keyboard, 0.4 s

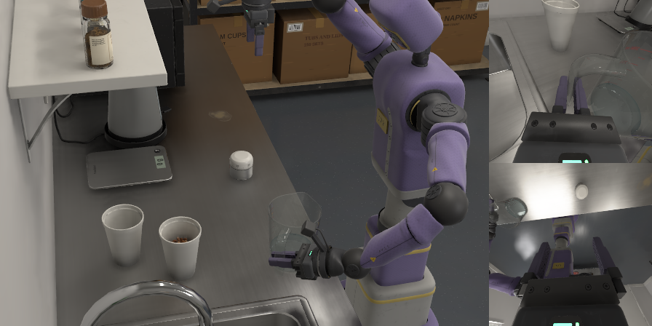R 39 696 1514, 0 100 0, -23 0 97, 68. L 92 1027 1139, -90 25 34, 35 -1 94, 10. Camera 1106, 1 56 83, 100 -2 0

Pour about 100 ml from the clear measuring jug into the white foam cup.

L> x10
